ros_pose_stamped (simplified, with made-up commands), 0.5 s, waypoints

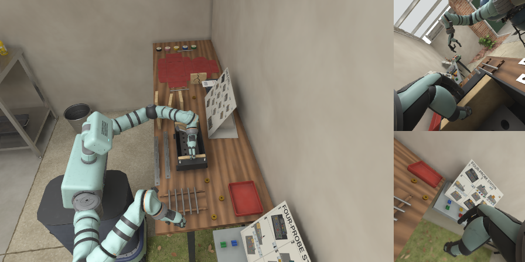R 491 -352 1051, 0 0 -100, 94 -34 0, 31, tips 13 9 104, 13 69 105, 5 37 62. L 599 47 979, 0 -34 -94, -1 94 -34, 28, tips 13 -19 104, 18 -59 105, 4 -59 105. Base. Camera 523 -783 2026, 9 69 -72, 99 -13 0
right_pose: {position: {x: 0.4912, y: -0.3517, z: 1.0506}, orientation: {x: -0.819, y: -0.574, z: 0.002, w: 0.001}}
right_gripper: {position: 0.0308}
right_thumb: {thumb_x: 0.0126, thumb_y: 0.0095, thumb_z: 0.1044}
right_index: {index_x: 0.0126, index_y: 0.0691, index_z: 0.1054}
right_middle: {middle_x: 0.0054, middle_y: 0.0366, middle_z: 0.0624}
left_pose: {position: {x: 0.5993, y: 0.0467, z: 0.9795}, orientation: {x: 0.003, y: -0.985, z: 0.173, w: 0.002}}
left_gripper: {position: 0.0276}
left_thumb: {thumb_x: 0.0125, thumb_y: -0.0187, thumb_z: 0.1044}
left_index: {index_x: 0.0180, index_y: -0.0591, index_z: 0.1050}
left_middle: {middle_x: 0.0035, middle_y: -0.0585, middle_z: 0.1050}
base: {forward: 0.0000, left: 0.0000, turn_left: 0.000}

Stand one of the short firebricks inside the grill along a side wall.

right_pose: {position: {x: 0.4915, y: -0.3527, z: 1.0500}, orientation: {x: -0.819, y: -0.574, z: 0.002, w: 0.001}}
right_thumb: {thumb_x: 0.0126, thumb_y: 0.0096, thumb_z: 0.1044}
right_index: {index_x: 0.0126, index_y: 0.0689, index_z: 0.1054}
right_middle: {middle_x: 0.0055, middle_y: 0.0369, middle_z: 0.0616}
left_pose: {position: {x: 0.5987, y: 0.0416, z: 0.9913}, orientation: {x: 0.003, y: -0.991, z: 0.137, w: 0.003}}
left_gripper: {position: 0.0285}
left_thumb: {thumb_x: 0.0129, thumb_y: -0.0190, thumb_z: 0.1045}
left_index: {index_x: 0.0180, index_y: -0.0603, index_z: 0.1051}
left_middle: {middle_x: 0.0035, middle_y: -0.0597, middle_z: 0.1053}
base: {forward: -0.0001, left: -0.0001, turn_left: 0.000}
